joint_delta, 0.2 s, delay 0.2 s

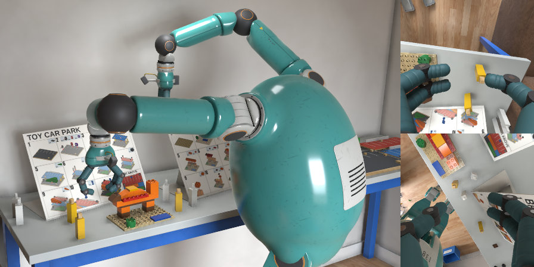R joints 146 34 -113 86 138 -71 106, 449 26 336, 0 0 -100, 72 -70 0, 57, tips 0 -38 146, 12 37 147, -12 36 146. L joints 71 94 -64 116 -87 76 114, 405 372 159, 1 1 -100, 29 96 1, 43, tips 0 31 130, 12 -29 131, -12 -29 131. Torso joints 455. Base. Camera -663 1362 714, 57 -79 -25, -81 -59 3

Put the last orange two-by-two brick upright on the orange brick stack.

R513654453620460504599501t500500500i500500501m500500500 L501503502503501500500501t500500500i500500500m500500500 T499 B500500500
